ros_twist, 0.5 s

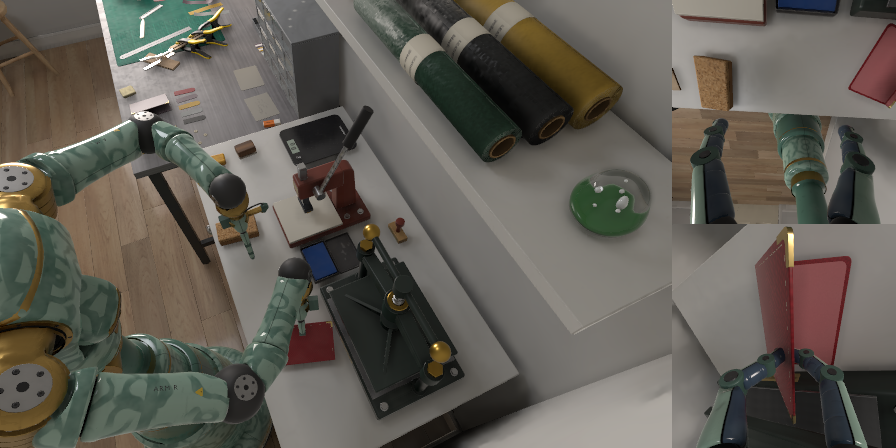R 401 -106 80, -11 -36 -93, 27 89 -38, 0, tips 0 -3 93, 0 3 94. L 353 106 196, 0 0 -100, 0 -100 0, 83, tips 0 50 96, 0 -49 97. Camera 354 -394 967, 22 49 -84, 91 -40 0

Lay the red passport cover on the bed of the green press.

right_twist: {linear: {x: -0.036, y: -0.031, z: 0.081}, angular: {x: -0.42, y: 0.00, z: 1.04}}
right_gripper: {position: 0.000}
right_thumb: {thumb_x: 0.000, thumb_y: 0.000, thumb_z: 0.000}
right_index: {index_x: 0.000, index_y: 0.000, index_z: 0.000}
left_twist: {linear: {x: 0.000, y: -0.001, z: 0.000}, angular: {x: 0.00, y: 0.00, z: 0.00}}
left_gripper: {position: 0.083}
left_thumb: {thumb_x: 0.000, thumb_y: 0.000, thumb_z: 0.000}
left_index: {index_x: 0.000, index_y: 0.000, index_z: 0.000}
